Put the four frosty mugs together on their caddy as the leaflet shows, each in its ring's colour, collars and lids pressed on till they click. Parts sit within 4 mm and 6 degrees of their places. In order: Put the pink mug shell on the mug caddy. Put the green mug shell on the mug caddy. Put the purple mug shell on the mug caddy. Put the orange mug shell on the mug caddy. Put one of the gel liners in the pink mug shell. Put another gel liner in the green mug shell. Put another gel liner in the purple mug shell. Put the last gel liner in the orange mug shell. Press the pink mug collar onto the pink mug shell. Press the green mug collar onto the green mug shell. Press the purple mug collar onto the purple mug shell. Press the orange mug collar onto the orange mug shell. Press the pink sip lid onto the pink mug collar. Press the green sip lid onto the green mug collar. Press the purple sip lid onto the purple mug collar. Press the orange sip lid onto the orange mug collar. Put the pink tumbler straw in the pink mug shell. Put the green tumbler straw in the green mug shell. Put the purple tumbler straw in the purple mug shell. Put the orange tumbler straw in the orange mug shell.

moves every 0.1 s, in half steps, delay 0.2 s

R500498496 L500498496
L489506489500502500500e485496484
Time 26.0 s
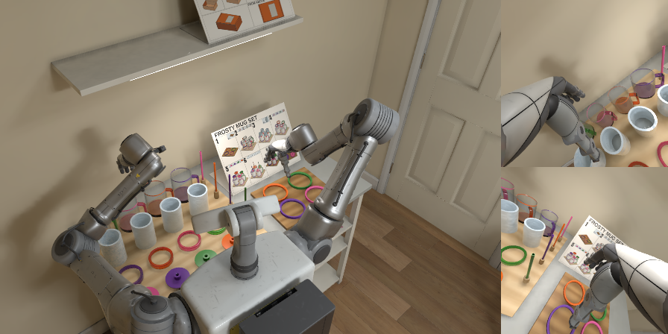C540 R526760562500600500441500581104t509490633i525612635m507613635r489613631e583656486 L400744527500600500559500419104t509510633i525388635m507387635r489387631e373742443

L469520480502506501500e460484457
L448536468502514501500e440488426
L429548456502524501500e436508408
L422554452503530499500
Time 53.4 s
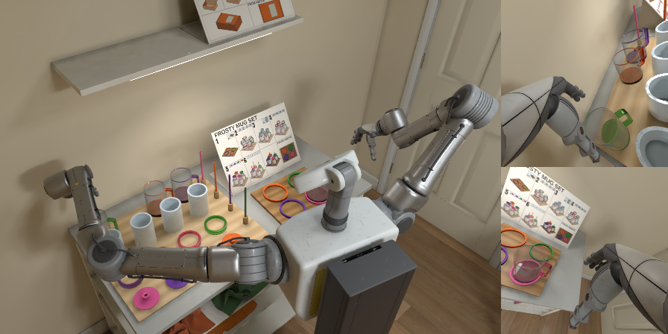C540 R615760591500600500458500591104t509490633i525612635m507613635r489613631e658656505 L352779524500600501500501400104t509511633i525388635m507387635r489457571e403735430

L504552498
L504536498
L503526500
L503522500
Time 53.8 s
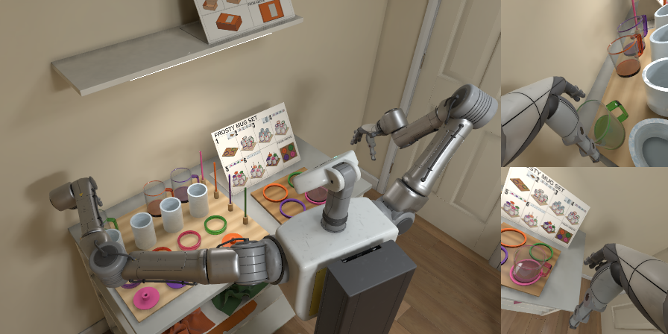C540 R615760591500600500458500591104t509490633i525612635m507613635r489613631e657656505 L352791524500600501500501400104t509511633i525388635m507387635r489457571e404740430

L503514500
hold
hold
L502496497
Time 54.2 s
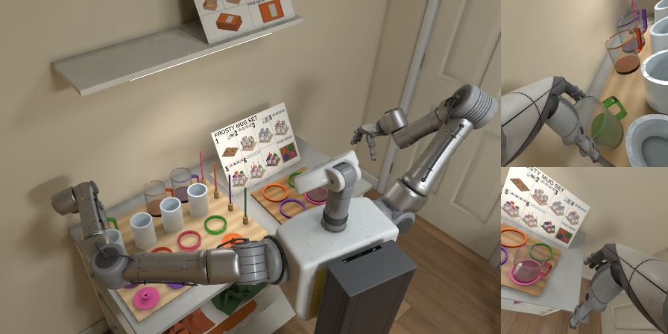C540 R615760591500600500458500591104t509490633i525612635m507613635r489613631e657656505 L352795524500600501500501400104t509511633i525388635m507387635r489457571e404742430

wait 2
Lt501494501i500503501m500503500
Lt501491501i500507501m500507500
Lt502489501i500510500m500510500
Lt502490500i500510499m500511500
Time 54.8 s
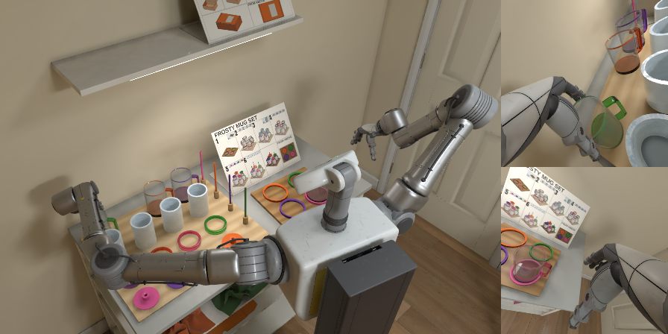C540 R615760591500600500458500591104t509490633i525612635m507613635r489613631e657656505 L352795524500600501500501400098t509505634i525391636m507390635r489457571e404742430

Lt501497500i500507499m500505500
Lt500502500i500498500m500501500
Lt500490501i500504501m500504500r500500499
Lt501478501i499509501m500508500r500500497
Lt501471499i499515501m500514499
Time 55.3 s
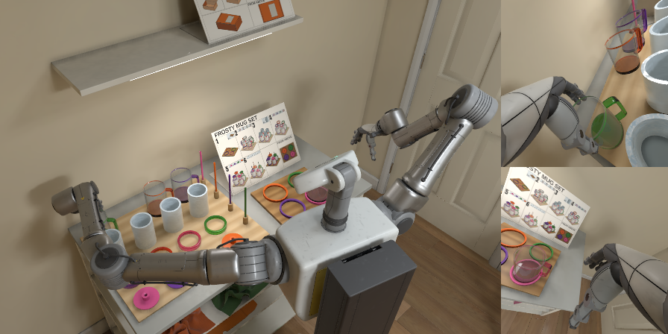C540 R615760591500600500458500591104t509490633i525612635m507613635r489613631e657656505 L352795524500600501500501400087t510501634i526398635m507398635r489457571e404742430

Lt501473499r500500497
Lt501473499i499515501m500514499r500500497
L504484501t501474499r500500497
L507460500t501474499r500500497
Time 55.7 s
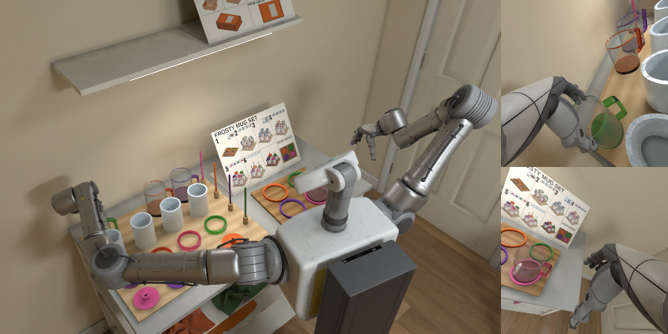C540 R615760591500600500458500591104t509490633i525612635m507613635r489613631e657656505 L352795524500600501500501400082t511498634i526399636m507399635r489456568e404742430

L518430505t501473499r500499497
L538410512500498500500t501473499r500499497
L552402519500496500500t501473499r500499497e498458489
L563406525500494500500t501473499r500499497e497454493
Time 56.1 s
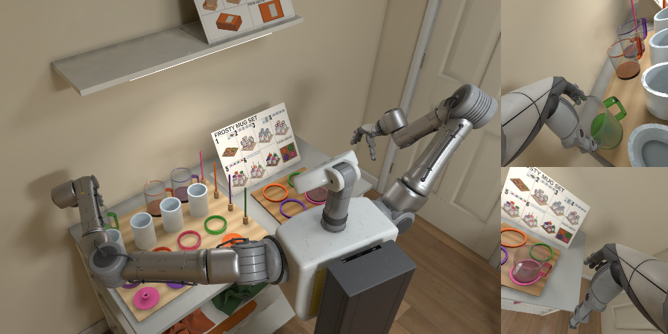C540 R615760591500600500458500591104t509490633i525612635m507613635r489613631e657656505 L356783526500600501501501400082t511498634i526399636m507399635r489456563e403737428

L573412529501494498500t500473499
L577416529501494498500t500473499r500499499
L585428532501494498500t500473499r500499499
L593444538500494500500t500473499
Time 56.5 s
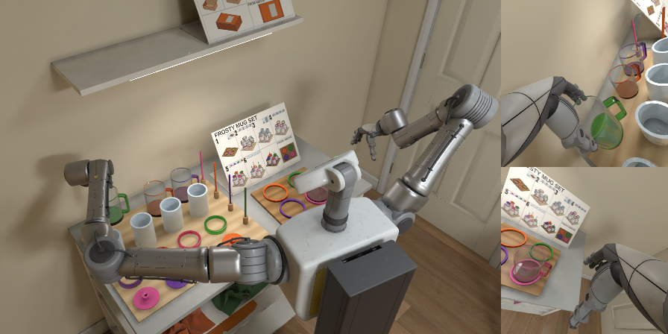C540 R615760591500600500458500591104t509490633i525612635m507613635r489613631e657656505 L370764532500600501506501400082t511498634i526400636m507399635r489455561e403728426

L599460540500494500500t500473499
L603470541501494498500t500473499
L605474542501492498500t500473499
L607476543501492498500t500473499
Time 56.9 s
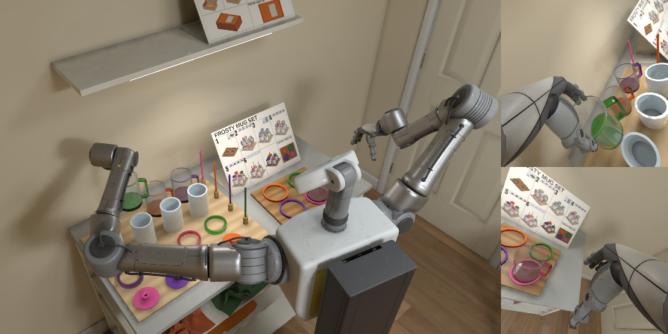C540 R615760591500600500458500591104t509490633i525612635m507613635r489613631e657656505 L387756539499600502510502401082t511498634i526400636m507399635r489454560e403726428

L607474543501494498500t500473499
L605476542500494500500t500473499
L605474542500492500500t500473499e511498568
L605476542501492498500t500473499e514496574
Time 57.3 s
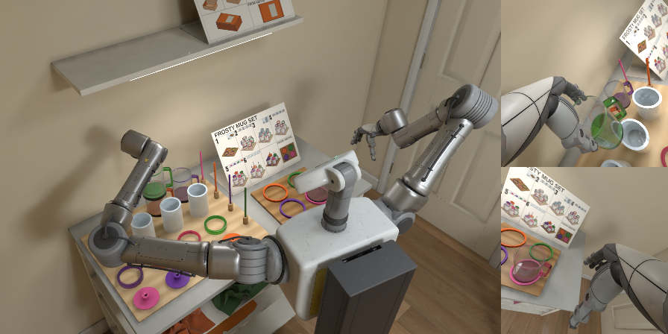C540 R615760591500600500458500591104t509490633i525612635m507613635r489613631e657656505 L410751549500600502516502401082t511498634i526400636m507399635r489454560e404727436

L605474542501492498500t500473499e518498579
L603476541500492500500t500473499e525494586
L603476541500492500500t500473499
L605476542500492500500t500473499
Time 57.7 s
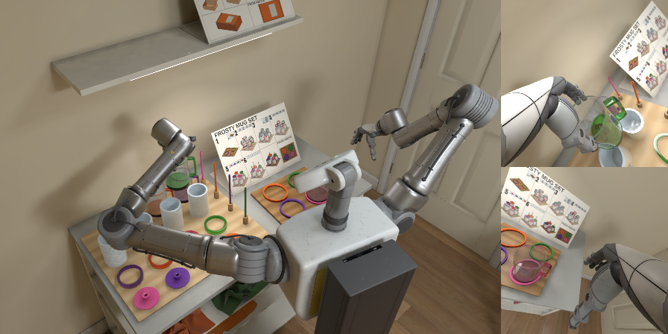C540 R615760591500600500458500591104t509490633i525612635m507613635r489613631e657656505 L434745559500600502523502403082t511498634i526400636m507399635r489454560e408726456

L605476542500492500500t500473499
L605476542500492500500t500473499
L603480541500492500500t500473499
L605486542500492500500t500473499
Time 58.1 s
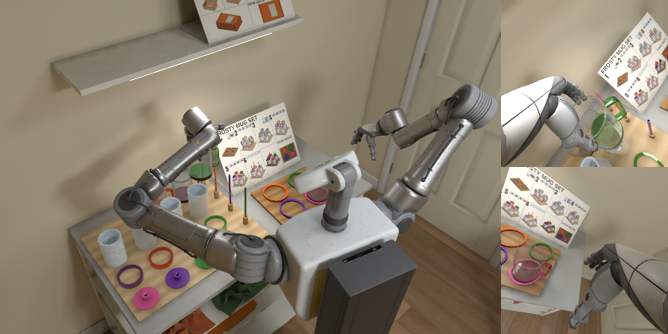C540 R616760591500600500458500591104t509490633i525612635m507613635r489613631e657656505 L454742567499600501528501404082t511498634i526400636m507399635r489454560e414724470

L606494540501492498500t500473499
L606498540503492500500t500473499e570490581
L603508541502492501500t500473499e574492576
L602522539502492501500t500473499e576498570
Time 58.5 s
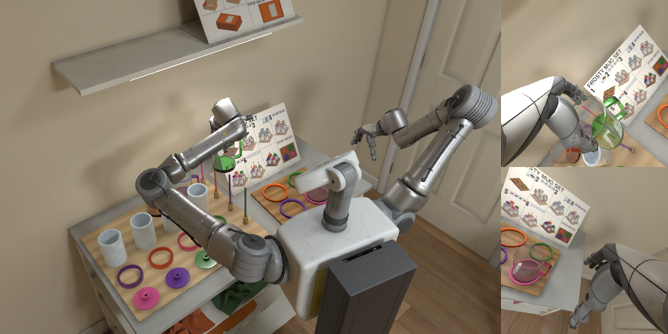C540 R616760591500600500458500591104t509490633i525612635m507613635r489613631e657656505 L476740577500600501535501406082t511498634i526400636m507399635r489454560e426722488

L598536537500492500500t500473499
L594542537501492498500t500473499
L592548535501492498500t500473499
L592550535503492500500t500473499
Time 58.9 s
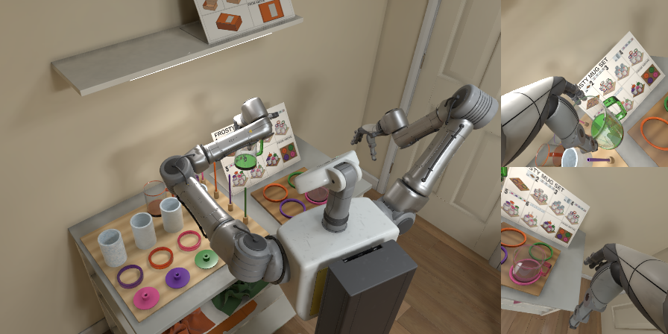C540 R616760591500600500458500591104t509490633i525612635m507613635r489613631e657656505 L500747587499600501541501409082t511498634i526400636m507399635r489454560e446722506

L592550535502492501500t500473499
L594550537502492501500t500473499e594518544
L594550537503494500500t500473499e594516537
L591550537503494500500t500473499e599516533
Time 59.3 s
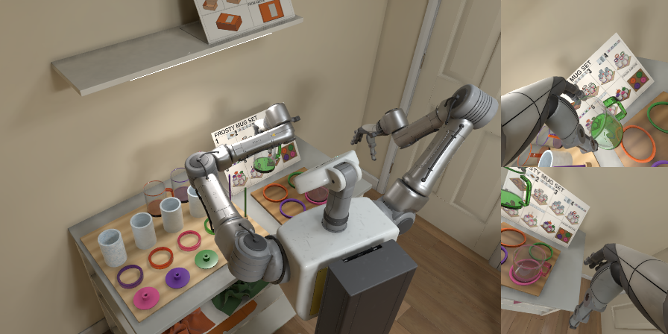C540 R616760591500600500458500591104t509490633i525612635m507613635r489613631e657656505 L520758595499600500547501412082t511498634i526400636m507399635r489454560e465727516

L590550536503494500500t500473499
L592550535501494498500t500473499
L592548535501494498500t500473499e616516513
L588546535503496500500t500473499e613494506
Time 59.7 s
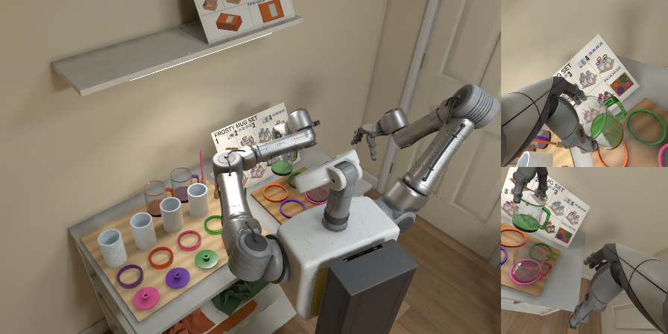C540 R616760591500600500458500591104t509490633i525612635m507613635r489613631e657656505 L538768603499600500550501414082t511498634i526400636m507399635r489454560e480729521

L573538529t500473499e600478504
L549524520504498498500t500473499e574476498
Re505502511 L529514511504498498500t500473499e551484497
L514504505t500473499e531488497
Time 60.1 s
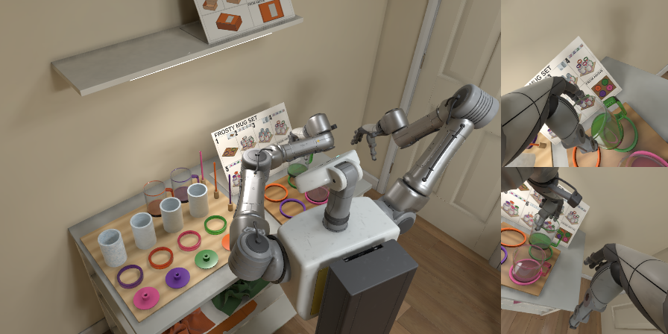C540 R616761591500600500458500591104t509490633i525612635m507613635r489613631e657656505 L555777610498600500553501415082t511498634i526400636m507399635r489454560e504728523

L504502501t500473499e521496498
Re495504504 Lt500473499
Lt500473499e510500500
Lt500473499
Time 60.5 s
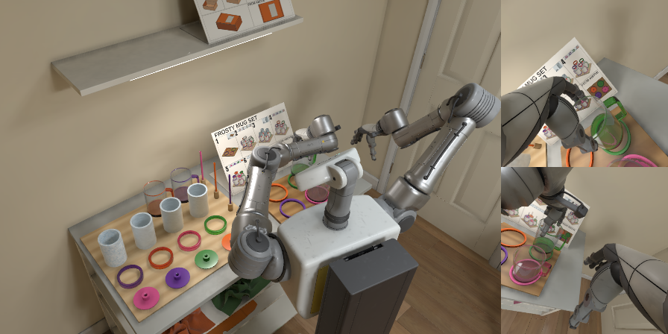C540 R616760591500600500458500591104t509490633i525612635m507613635r489613631e659655506 L558779612499600501553502415082t511498634i526400636m507399635r489454560e511725522

Lt500473499i498514500
Lt500473499
Lt500473499
Lt500473499
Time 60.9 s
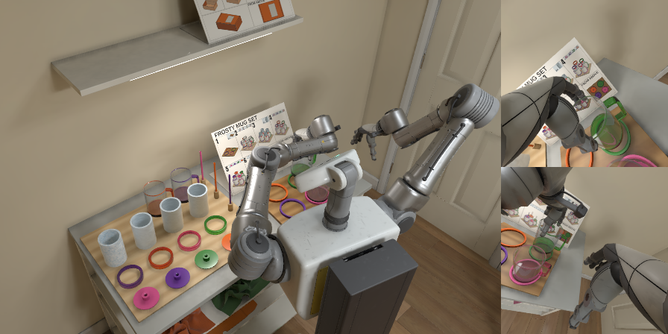C540 R616760591500600500458500591104t509490633i525612635m507613635r489613631e657656505 L558779612499600501553502415082t511498634i526400636m507400635r489454560e510726523

L495498494t499473499
Lt499473499
Lt499473499
Lt499473499
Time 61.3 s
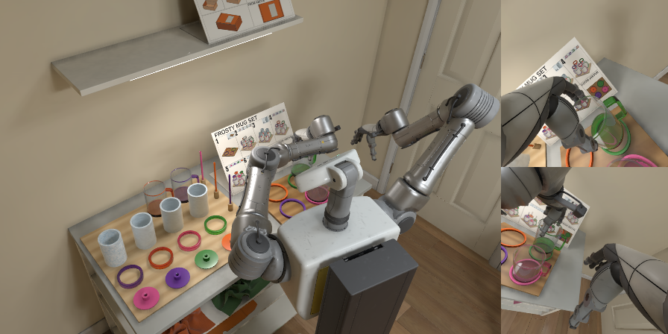C540 R616760591500600500458500591104t509490633i525612635m507613635r489613631e658656505 L558779611499600502553502415082t511498634i526400635m507400635r489454560e509726523

Lt499473499
Lt499473499
Lt499473499
Lt499473499
Lt499473499
Lt499473499
Lt499473499
Lt499473499
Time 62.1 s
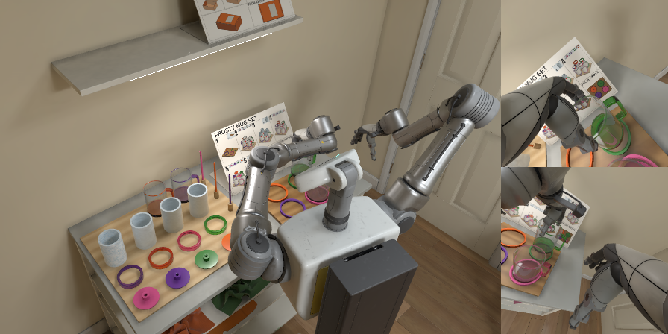C540 R616760591500600500458500591104t509490633i525612635m507613635r489613631e658656505 L558779611499600502553502415082t511498634i526400635m507400635r489454560e509726523

L498498496t499473499
Re498502506 L498514496t499473499e511500498
L498532496t499473499e510498500
L498538496t499473499e512502501
L498534496t499473499e512502501
L498526496501498498500t499473499e512504501
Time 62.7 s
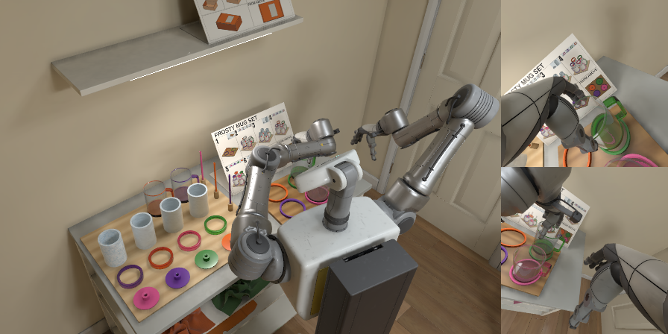C540 R616761591500600500458500591104t509490633i525612635m507613635r489613631e657656505 L558784611499600501553502415082t511498634i526400635m507400635r489454560e510725523

L498522496t499473499e512510501
L498520496t499473499
L498520496t499473499
L498512496t498473499
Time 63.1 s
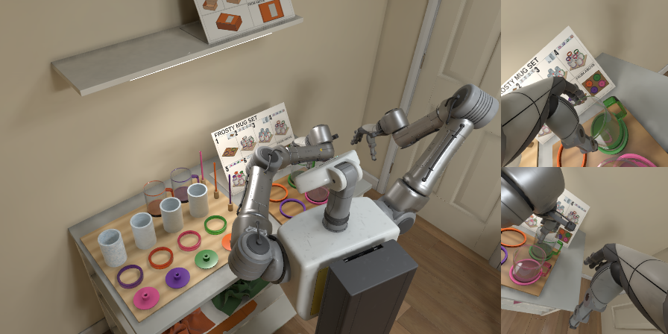C540 R616760591500600500458500591104t509490633i525612635m507613635r489613631e657656505 L558791611500600502554502416082t511498634i526400635m507400635r489454560e511726522

Lt498473499
Lt498473499
Lt498473499
Lt498477500i499512501m500511500
Lt499491500i500505500m500505500
Lt500501500i500499500m500499500
hold
Li500499500m500499500
Lt500500501i500499500m500499500
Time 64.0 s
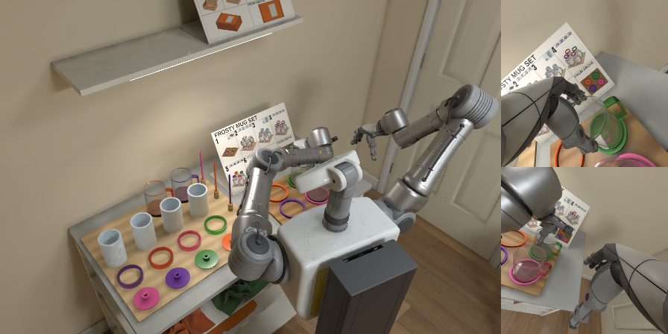C540 R616760591500600500458500591104t509490633i525612635m507613635r489613631e657656505 L558793611500600502554502416086t510500634i526398635m507398635r489454560e511728522

Lt500502500i500498500m500498500
Lt499506500i499493500m500493500r500501502
Li499495500m500494500r500501506
Lm500496500r500502508
Lr500502507
L497478498r500501505
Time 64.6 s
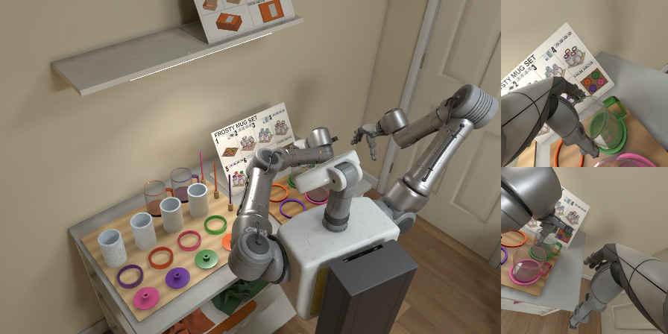C540 R616760591500600500458500591104t509490633i525612635m507613635r489613631e657656505 L558793611500600502554502416099t509507634i525392635m507391635r489455565e511728522

L493454495t500501500i500498500m500498500r500501503
L479440492t500504499i500496500m500496500r500500502
L461438490500498500500e464454502
L434448486500494500500r500500501e444450500
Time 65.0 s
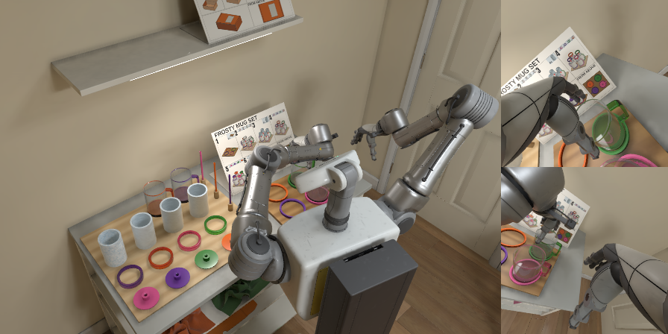C540 R616760591500600500458500591104t509490633i525612635m507613635r489613631e657656505 L556786611500600502554502416102t509508634i525389635m507390635r489457570e508723523

L411462481498492499500e422458497
L397472479497490500500e415470492
L393474479497490500500e415478489
L392474476499490502500e415480485
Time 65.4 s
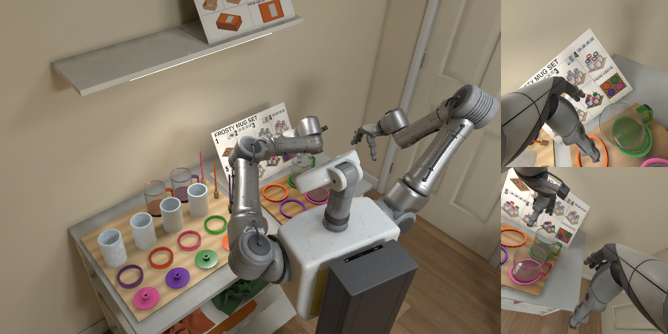C540 R616760591500600500458500591104t509490633i525612635m507613635r489613631e657656505 L542778609500600502558502418104t509510633i525388635m507388635r489457571e496715522

L394476477500488500500e421478481
L393476479497486500500
L391476478497486500500
L393476479497488500500
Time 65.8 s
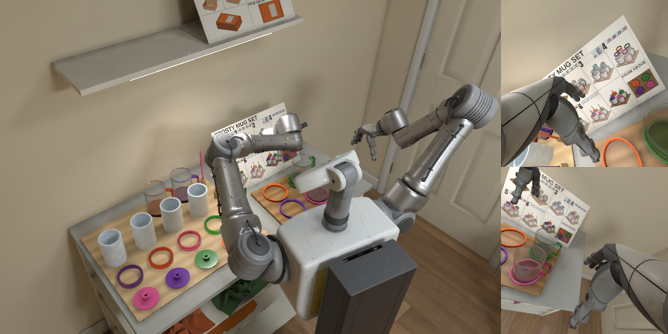C540 R616760591500600500458500591104t509490633i525612635m507613635r489613631e657656505 L517772604499600502565502424104t509510633i525388635m507388635r489457571e473708517

L393476479500488500500e433486470
L394476477500486500500e440480468
L394476477499486502500
L393478479499486502500
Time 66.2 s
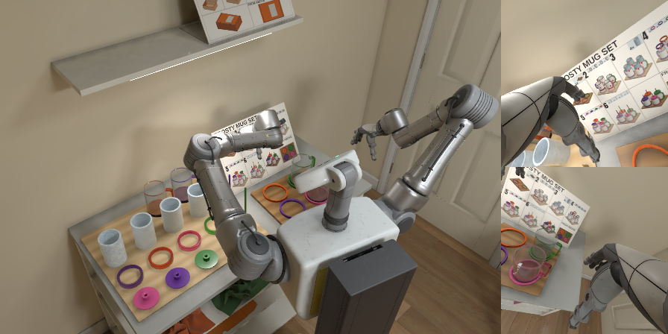C540 R616760591500600500458500591104t509490633i525612635m507613635r489613631e657656505 L494767600499600502572502430104t509510633i525388635m507388635r489457571e457704510

L393482479498486499500
L391492478498488499500
L391500478499488502500e454502468
L393506479500488503500e459502469
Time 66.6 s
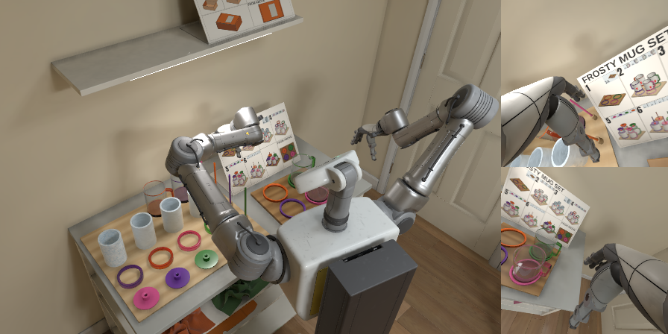C540 R616760591500600500458500591104t509490633i525612635m507613635r489613631e657656505 L475764596499600501578501437104t509510633i525388635m507388635r489457571e448703504

L394510477500488500500e456508465
L394518477500488500500e460516470
L393522479500488500500e463518469
L399526481500490500500e466522471
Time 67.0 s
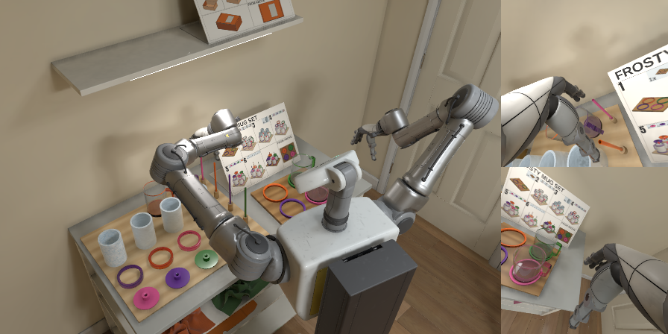C540 R616760591500600500458500591104t509490633i525612635m507613635r489613631e657656505 L449767592499600501583501445104t509510633i525388635m507388635r489457571e435704494

L406530481502492501500e470524474
L427524483
L450518487500498500500
L471508492500498500500
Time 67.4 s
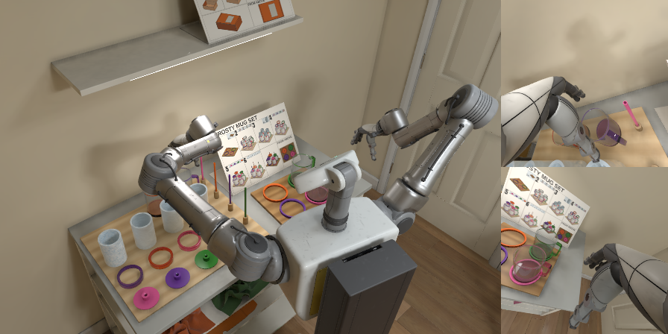C540 R616760591500600500458500591104t509490633i525612635m507613635r489613631e657656505 L430773588499600501586501449104t509510633i525388635m507388635r489457571e428708488

L486504495
L495500497
hold
hold
